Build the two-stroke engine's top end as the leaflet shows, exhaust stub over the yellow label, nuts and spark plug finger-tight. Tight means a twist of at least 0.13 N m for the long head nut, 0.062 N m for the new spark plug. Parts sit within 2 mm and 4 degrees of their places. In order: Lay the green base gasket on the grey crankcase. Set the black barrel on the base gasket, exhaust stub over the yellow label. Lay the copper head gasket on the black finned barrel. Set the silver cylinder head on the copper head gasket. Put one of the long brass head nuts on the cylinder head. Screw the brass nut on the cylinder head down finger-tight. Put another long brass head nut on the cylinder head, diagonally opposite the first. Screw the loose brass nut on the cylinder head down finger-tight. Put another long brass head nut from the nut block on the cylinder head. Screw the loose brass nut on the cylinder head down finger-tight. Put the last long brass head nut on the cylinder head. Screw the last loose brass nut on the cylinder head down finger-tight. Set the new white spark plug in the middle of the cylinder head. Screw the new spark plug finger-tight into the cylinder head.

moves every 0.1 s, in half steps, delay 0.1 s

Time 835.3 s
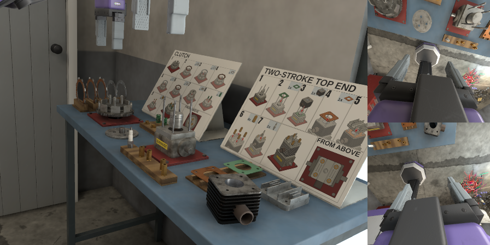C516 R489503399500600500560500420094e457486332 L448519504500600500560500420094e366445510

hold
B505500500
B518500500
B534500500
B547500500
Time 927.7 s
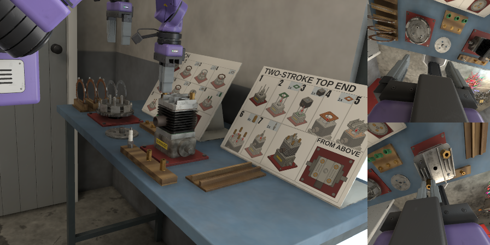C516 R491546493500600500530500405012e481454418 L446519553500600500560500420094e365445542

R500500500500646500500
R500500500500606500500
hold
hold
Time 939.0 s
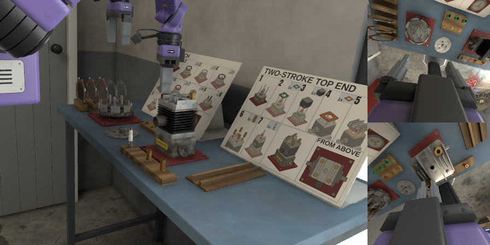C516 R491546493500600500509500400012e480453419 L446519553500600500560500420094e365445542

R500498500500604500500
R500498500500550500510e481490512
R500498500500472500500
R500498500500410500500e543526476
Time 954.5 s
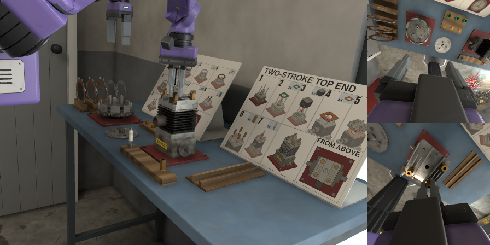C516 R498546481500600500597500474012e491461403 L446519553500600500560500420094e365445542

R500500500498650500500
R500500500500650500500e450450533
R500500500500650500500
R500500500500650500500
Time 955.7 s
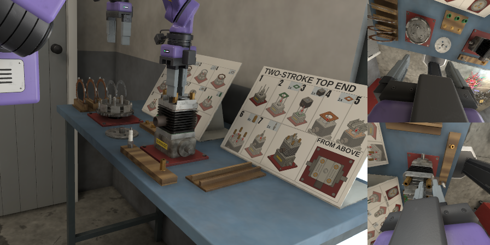C516 R498546481500600500442500419022e469443419 L446519553500600500560500420094e365445542

R502500498500352500500e563538452
R502498500500348500500
R500500500500348498500e561548456
R500500500500348498500
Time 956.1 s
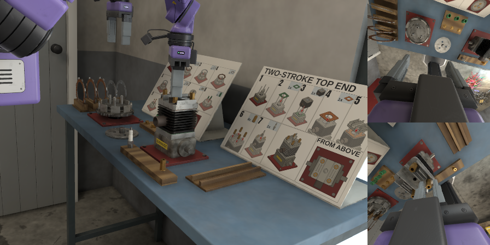C516 R498546481500600500520500402022e478449411 L446519553500600500560500420094e365445542

R500500500500348500500e554554463
R500500500500346500500
R500500500500346500500e545556472
R500500500500348500500
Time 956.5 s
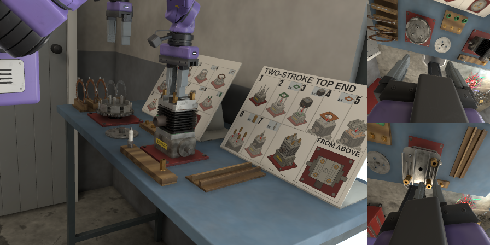C516 R498546481500600500588500453022e487457405 L446519553500600500560500420094e365445542

R500500500500348498500e536556478
R500500500500348498500
R500500500500348498500
R500500500500348500500e527552487
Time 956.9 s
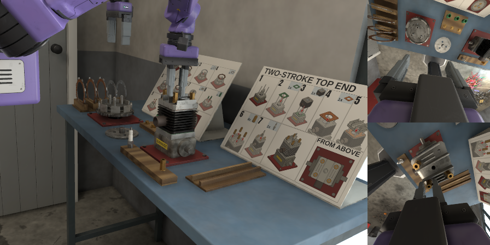C516 R498546481500600500593500537022e494466401 L446519553500600500560500420094e365445542

R500500500500348500500
R500500500500346500500
R500500498500346498500e519548490
R500500500500346498500
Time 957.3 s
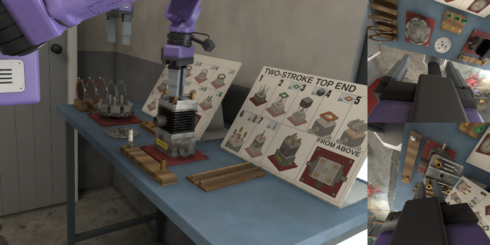C516 R499545481500600500531500595022e498474399 L446519553500600500560500420094e365445542

R500500500500348500500
R500500500500348500500e515548495
R500500500500348500500
R500502498500346500500
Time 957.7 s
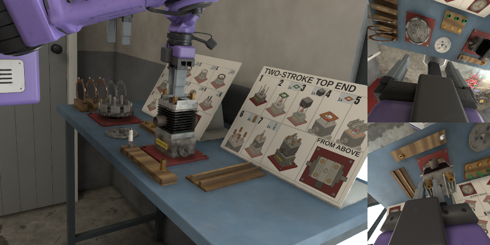C516 R498545481500600500447500585022e500481398 L446519553500600500560500420094e365445542

R500500500500354500500
R500500500500396500500e506528499
R500500500500450500478
R500500500500528500500
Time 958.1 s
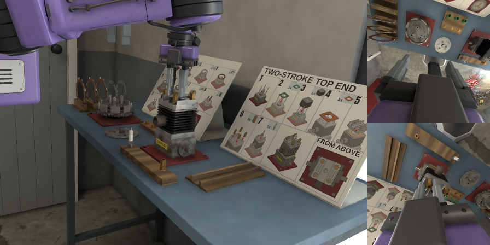C516 R499545481500600500404500527022e502487398 L446519553500600500560500420094e365445542

R500500500500590500500e496480502
R500500500500632500500
R500502500500648500500
R500500500500652500500e488458503
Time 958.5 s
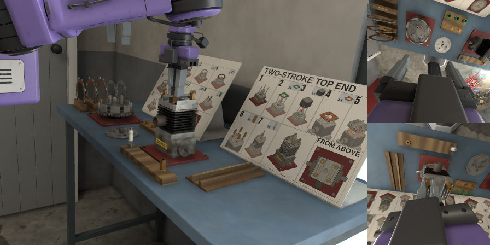C516 R498545481500600500426500568012e501486398 L446519553500600500560500420094e365445542

R500500500500654500500
R500500500500654500500e485458505
R500500498500654500500
R500500500500654500500e483456508
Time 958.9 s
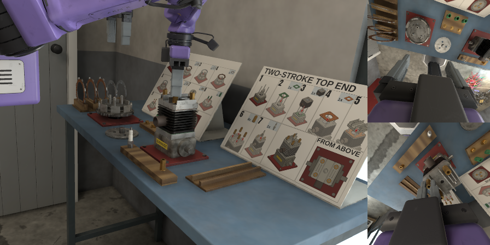C516 R498546481500600500504500600012e499478398 L446519553500600500560500420094e365445542

R500500500500654500500
R500500500500654502500
R500500500500652502500e476452514
R500500500500652502500
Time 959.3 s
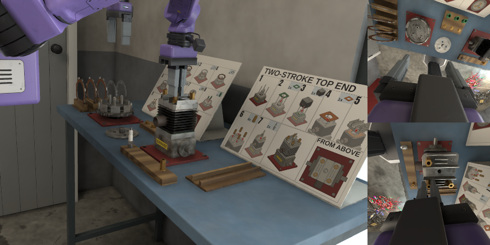C516 R498546481500600500580500561012e496470400 L446519552500600500560500420094e365445542

R500500500500652500500e472454517
R500500500500654500500
R500500500500654502500
R500502500500654502500e459448528
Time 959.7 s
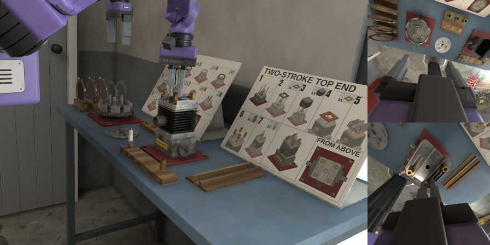C516 R498546481500600500598500478012e491462402 L446519552500600500560500420094e365445542

R500502500500652502500
R500500500500652500500e452452533
R500500500500652500500
R500500500500654500500
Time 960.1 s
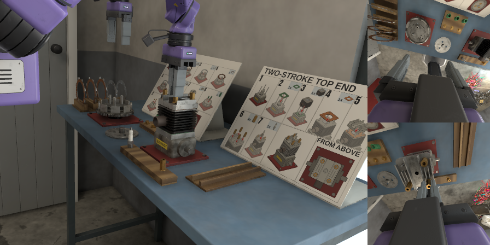C516 R498546481500600500546500411012e484454407 L446519552500600500560500420094e365445542

R500500500500654502500e441456544
R500502500500652500500
R500500500500644500500e443470544
R500500500500604500500
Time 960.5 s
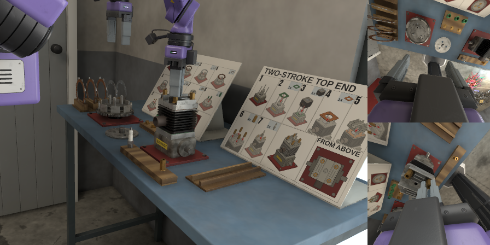C516 R498546481500600500462500408012e474446414 L446519553500600500560500420094e365445542

R500500500500558500500
hold
hold
hold
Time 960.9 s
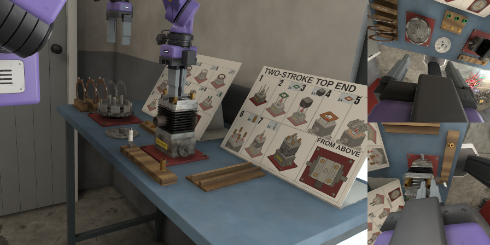C516 R498546481500600500432500427012e469443418 L446519553500600500560500420094e365445542

hold
R500500500498450500510
R500500500500402500500
R500500500500364500500e561532456
R502502498500352500500
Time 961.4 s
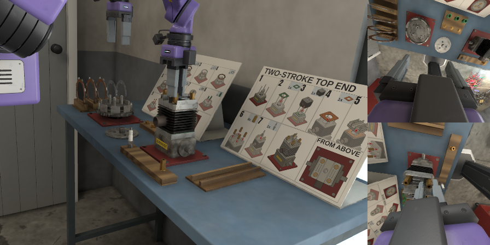C516 R498546481500600500449500414022e471445417 L446519553500600500560500420094e365445542

R502500498500348500500
R502500498500348498500e559548458
R500500500500348500500
R500500500500348500500e554556463
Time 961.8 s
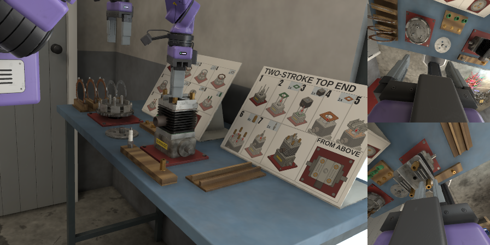C516 R499546481500600500531500405022e481451409 L446519552500600500560500420094e365445542

R500500500500346500500
R500500500500346500500e545556470
R500500500500348498500
R500500500500348498500
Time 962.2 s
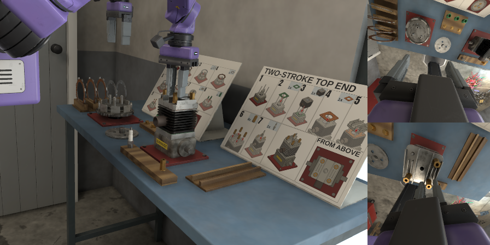C516 R498546481500600500593500463022e489460404 L446519553500600500560500420094e364445542

R500500500500348500500e532552481
R500500500500348500500
R500500500500348500500e528554485
R500500500500348500500
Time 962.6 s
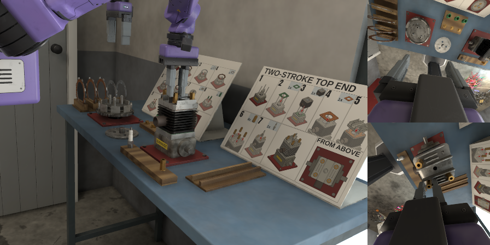C516 R498546481500600500588500547022e495468400 L446519553500600500560500420094e365445542

R500500500500346500500e521550488
R500500500500346498500
R500500500500346498500e517548492
R500500498500348500500
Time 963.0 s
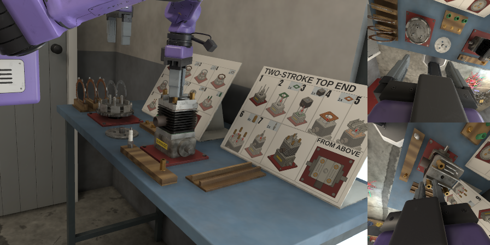C516 R499546481500600500521500598022e499476399 L446519553500600500560500420094e365445542

R500500500500348500500
R500500500500348500500e513544495
R500502500500348500500
R500502500500354500500
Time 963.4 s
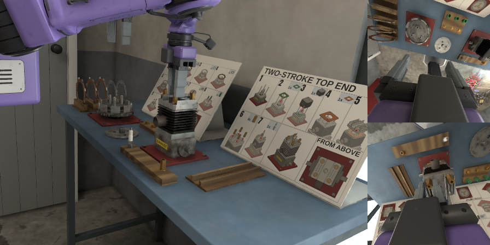C516 R499546481500600500439500579022e501483398 L446519553500600500560500420094e365445542

R500500500500396500500
R500500500500450500478
R500500500500528500500e500500500
R500500500500590500500
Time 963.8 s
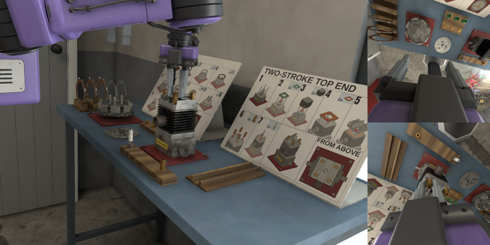C516 R499546481500600500403500525020e502488398 L446519553500600500560500420094e365445542

R500500498500632500500
R500500498500648500500e490460501
R500500498500652500500
R500500498500654500500
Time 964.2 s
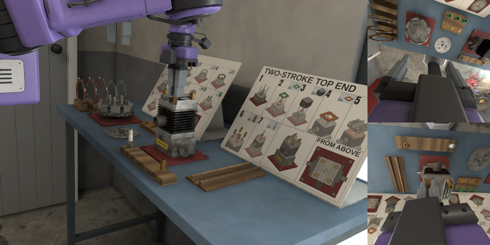C516 R498546481500600500434500575012e501484398 L446519553500600500560500420094e365445542

R500500500500654500500e485456507
R500500500500654500500
R500500500500652500500e485460509
R500500500500652500500
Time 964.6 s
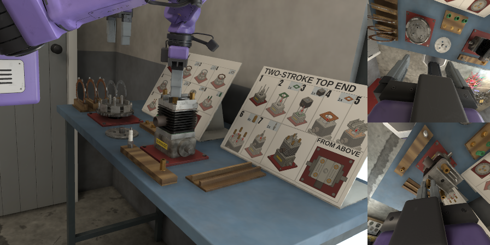C516 R498546481500600500515500599012e499477398 L446519553500600500560500420094e365445542

R500500500500652500500
R500500500500654500500e476452514
R500500500500654502500
R500500500500654502500
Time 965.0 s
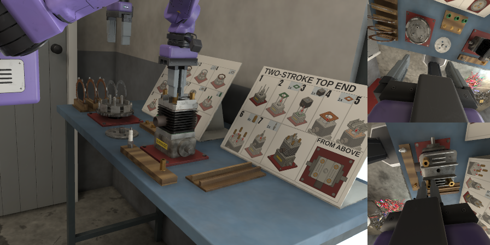C516 R498546481500600500585500552012e495469400 L446519552500600500560500420094e365445542

R500500500500654502500e466448521
R500500500500654500500
R500500500500652500500e461450526
R500500500500652500500
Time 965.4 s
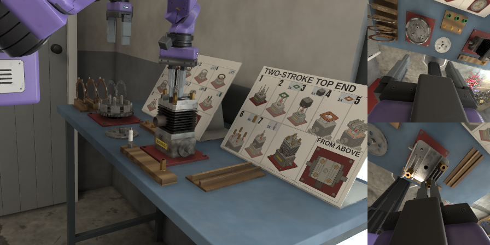C516 R498546481500600500595500467012e490460403 L446519552500600500560500420094e365445542

R500500500500652500500e455452532
R500500500500654500500
R500500500500654500500
R500500500500654500500e441456544
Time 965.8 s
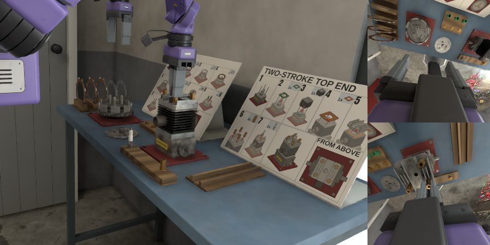C516 R498546481500600500536500407012e482452409 L446519553500600500560500420094e365445542

R500500500500652500500
R500500500500644500500
R502500500500604500500
R500500500500550500510
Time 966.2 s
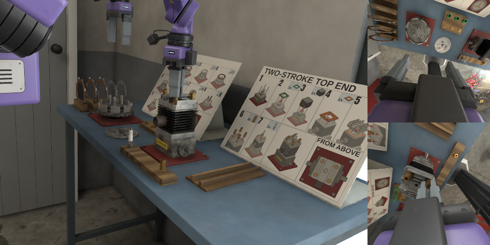C516 R498546481500600500452500412012e472445416 L446519553500600500560500420094e365445542

R500500500498472500500e515508489
R500500498498408500500
R502500498500368500500
R502500498500352500500e563540452
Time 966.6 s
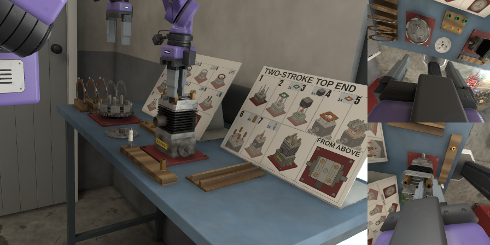C516 R498546481500600500449500414022e472445416 L446519553500600500560500420094e365445542

R500500500500348500500
R500500500500348498500
R502500500500348498500e554550461
R500500500500348500500
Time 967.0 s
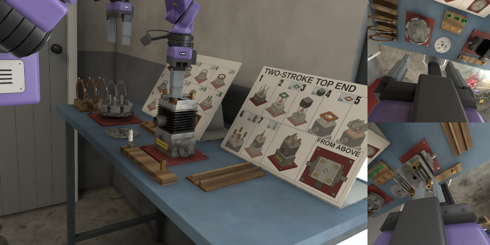C516 R498546481500600500531500405022e482452409 L446519553500600500560500420094e365445542

R500500500500346500500e550558467
R502500500500346500500
R502500500500348500500e539556474
R500500500500348500500
